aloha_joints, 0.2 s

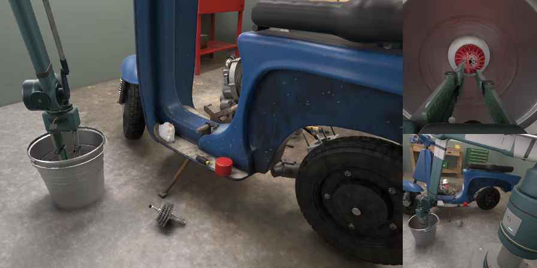R joints 38 84 166 0 93 5, 663 -497 -4, -4 3 -100, -68 -74 1, 32. Torso joints 9. Camera -339 -145 617, 58 -66 -47, -75 -67 2
[0.665, 1.459, 2.903, -0.002, 1.618, 0.080, 0.20, 0.009]

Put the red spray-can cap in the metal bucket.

[0.665, 1.459, 2.902, -0.002, 1.618, 0.080, 0.20, 0.009]
